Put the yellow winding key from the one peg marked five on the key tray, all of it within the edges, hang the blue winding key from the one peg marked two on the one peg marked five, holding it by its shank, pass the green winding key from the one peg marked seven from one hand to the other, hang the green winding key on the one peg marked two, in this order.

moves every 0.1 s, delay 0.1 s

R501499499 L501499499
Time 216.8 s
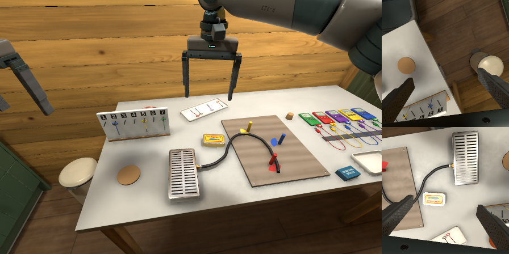C541 R517569363500600500401500514128e588515317 L390565337500600500401500513128e353505260

B499498505
B498491519
B497483537
B497475552
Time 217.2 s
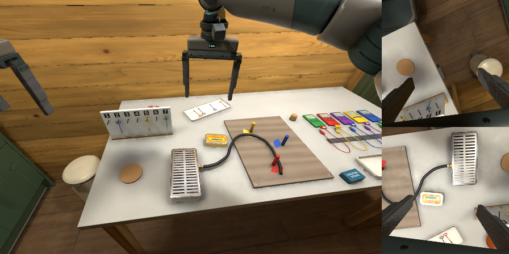C541 R518569363500600500401500513128e590515315 L390565337500600499401500513128e354505262

B496471561
L502498498 B495470564
B495472560
B497477550
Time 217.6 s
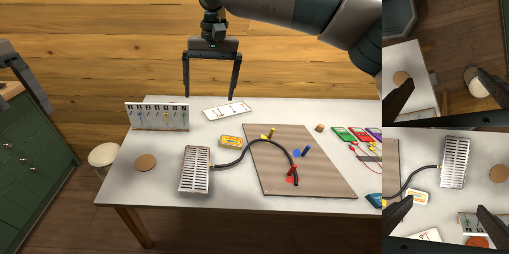C541 R517569363500600500401500513128e588515317 L390565337500600500401500513128e353505260

B498484535
B499493516
hold
hold
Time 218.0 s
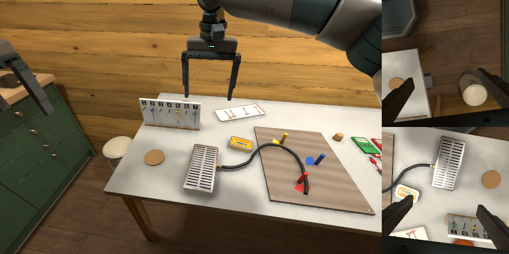C541 R517569363500600500401500513128e587515317 L390565337500600500401500513128e353505260

hold
hold
hold
hold
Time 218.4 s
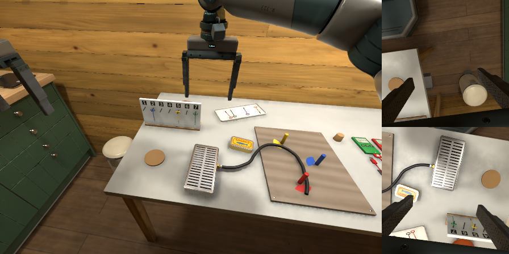C541 R517569363500600500401500514128e588515317 L390565337500600500401500513128e353505260

hold
hold
hold
R501499498
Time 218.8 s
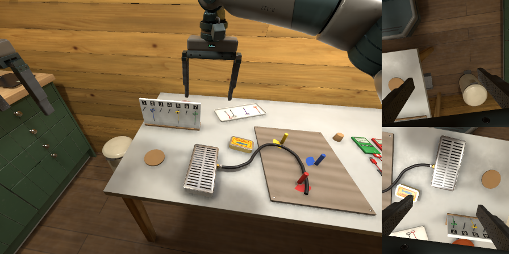C541 R517569363500600500401500513128e588515317 L390565337500600500401500513128e353505260

hold
hold
R499501499499502504500 L497498497501503502500
R496503499498506509500 L491497496502507505500
R492507500496511518500 L483496493503514509500
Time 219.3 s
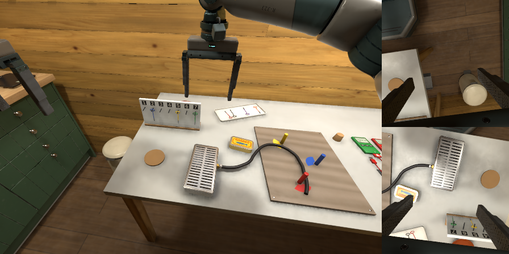C541 R517570363496600499401496516128e590516317 L389565336498600501401498516128e353505259

R488510501495516525500 L476495492504521513500
R486513502493519531500 L472496491504527516500
R483514503492521534500 L470497492505530517500
R481515503492522536500 L471499493505532517500
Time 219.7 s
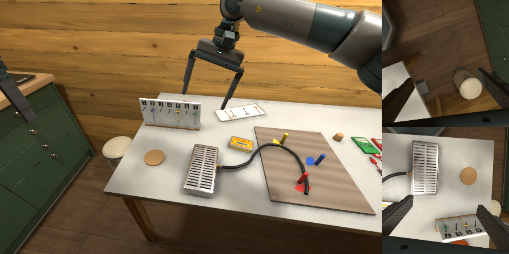C541 R512574364464593496413468537128e603529317 L380564334483598508412481543128e350510255

R480515504492522536500 L474501495505533517500e486526483
R480515504492522536500 L478503497505534517500e488524482
R481515505492521535500 L482504500505534516500e487529482
R482515505491520533500 L487506503505534515500e490524480
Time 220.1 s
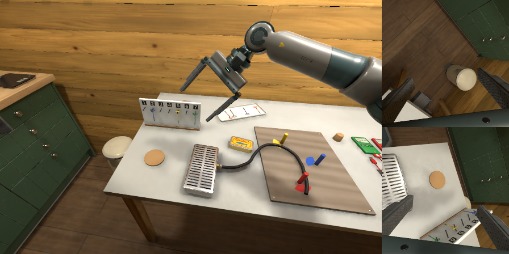C541 R505580366429570502445442560128e618549313 L371565333471593524441463571128e344520248

R482515505491519532500e525559483 L491508505505533513500e494510472
R483515505491519530500e519558483 L495510507506533513500e497503467
R484515505490519530500e514557483 L499511508507534513500e498503466
R484516505489519529500 L505513511508535513500
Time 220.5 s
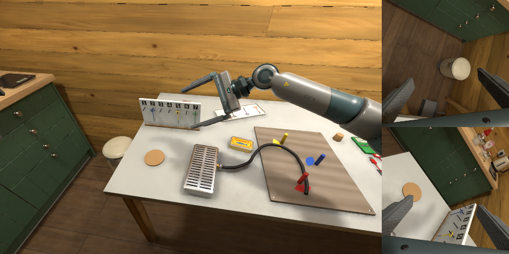C541 R498585368410542515483437575128e626569307 L369569336470586542480451585128e342524237

R483517507488519528500 L509515515509536512500
R484517507488518526500 L513517517510535512500
R486516507488518523500 L517517517510533511500
R487514506488517520500 L520517518510530510500
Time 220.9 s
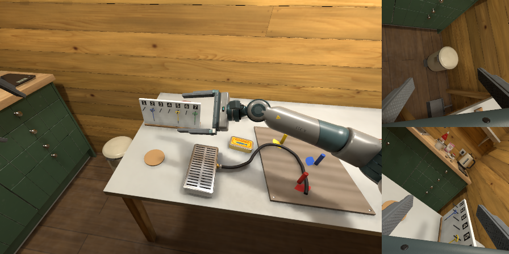C541 R493591371406519529515447583128e627581304 L371574341479577560518443580128e342525229

R488512505489516518500e494473513 L522516518510528510500
R489511505489516516500 L523517520510526510500
R491513507488517514500 L526518521511526510500
R493514510486520512500 L532520525512527512500
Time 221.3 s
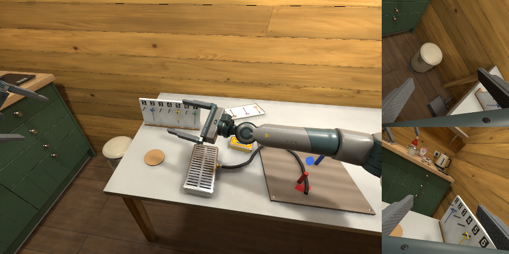C541 R488595373412503547544467584128e623572308 L380581349494567574553439559128e342528225

R493517511484522512500 L537522528513528513500
R492517511483525510500 L543525532515529516500
R493518512482528509500 L547527534515529517500
R493517511482531506500 L551528536516529519500
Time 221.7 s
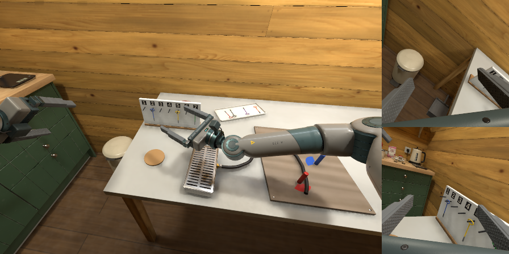C541 R485601377428503569569491572128e612569315 L393589360510554584578444527128e340536235

R495517510482533504500 L553528537516527520500
R496515510483534501500 L555528538516525521500
R498514509483535500500 L556528539515523521500
R499512508485536497500 L557528539514522522500
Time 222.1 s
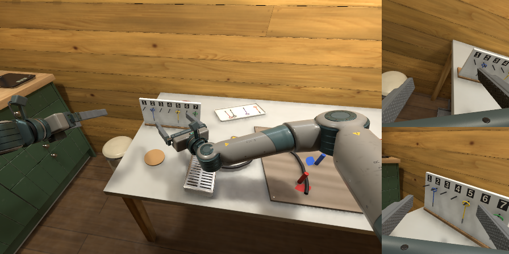C541 R484607381459518589591505541128e593571323 L411600374525543587593464491128e340552253

R500509506486537496500e422504514 L555526538513520522500
R501506504488534495500e426504509 L549523533512516521500e518545551
R502503501490530495500 L542519528510513518500e518535544
R502501500493522496500 L531513520507509514500
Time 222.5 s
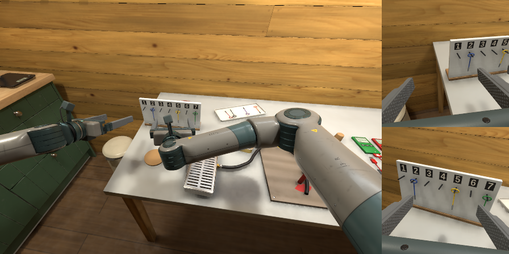C541 R484611383498534594600503501128e569572326 L429609386534538586594491467128e345568271

R502500499496515497500 L522508513505506509500
R502499499498508498500 L512504507
R501498499499504499500 L506500502501501502500
L502499500
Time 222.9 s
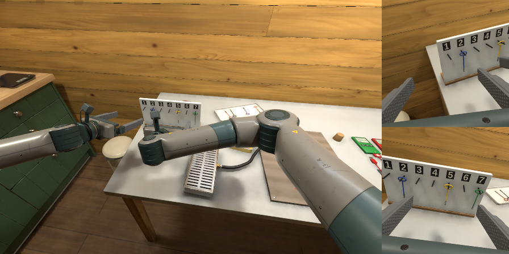C541 R484611383512538592599500488128e560573326 L434611390535537586593500462128e348572276

hold
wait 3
L501498498
R501498498 L501497498
hold
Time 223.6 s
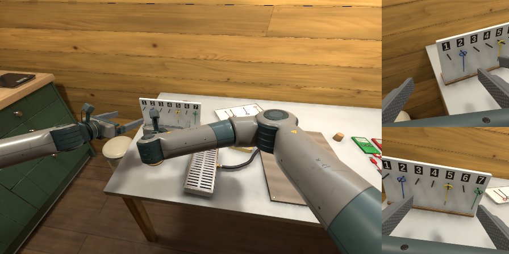C541 R484611383512538592599500487128e560573326 L434611390535538586593500462128e348572276

hold
R501498499
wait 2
R501501502499500500460
R502505506498500501460
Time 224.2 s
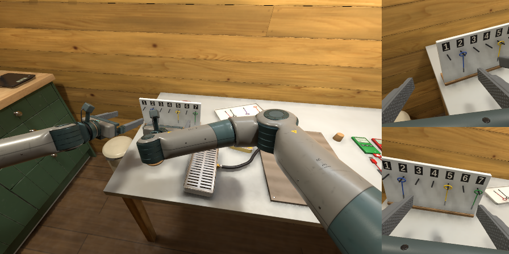C541 R484611383512538592599500487127e560573326 L434611390535538586593500462128e348572276

R504510513495501501460
R505515519493501501460
R506518524492501501460
R506520525492501502474
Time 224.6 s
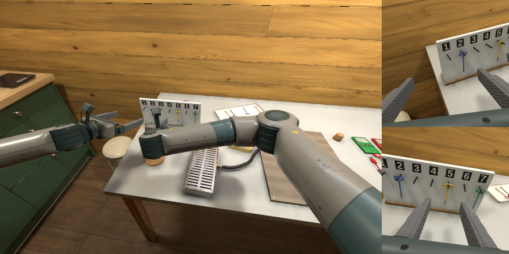C541 R485615388513543589599500486034e561574326 L434611390535538586593500462128e348572276

R506518525492501502500
R506515524493501502500
R505510523495500501500
R504506520
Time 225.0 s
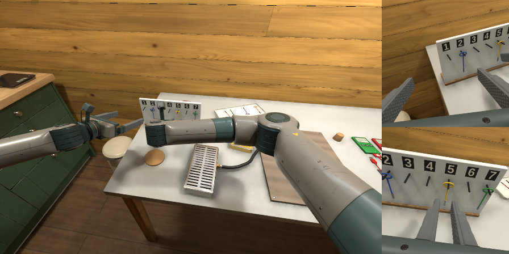C541 R487621397513551585599500485021e561575325 L434611390535538586593500462128e348572276

R503501516
R503499512
R502498507
R502499503500500500500
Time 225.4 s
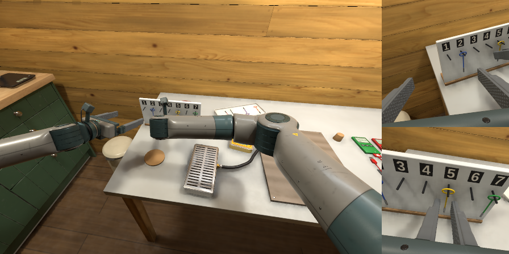C541 R488622403513553584599500485021e561575325 L434611390535538586593500462128e348572276

R501499500
hold
R500499499500500500478
hold
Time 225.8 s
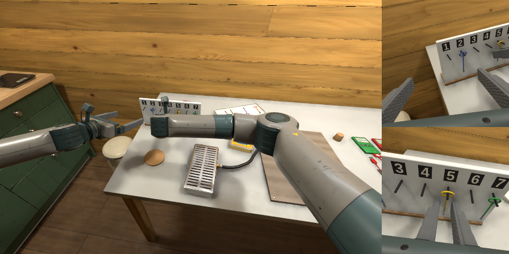C541 R488622404513553584599500485021e561575325 L434611390535538586593500462128e348572276

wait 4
R501498499
R501497498
R500497492
R499497486
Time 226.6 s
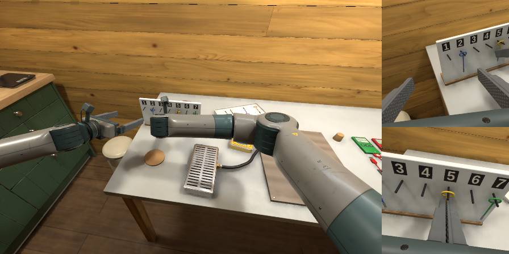C541 R488622404513553584599500485001e561575325 L434611390535538586593500462128e348572276

R499498479500501501500
R502497476500502502500
R512495475500507508500
R525491475500512515500
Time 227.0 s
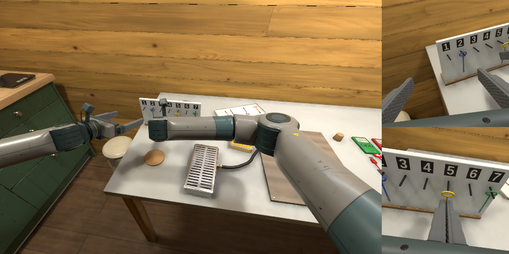C541 R488622397513553584599502484001e563576325 L434611390535538586593500462128e348572276

R540487476499519523500
R550483477499524529500
R555483479498527532500
R556483481499528533500
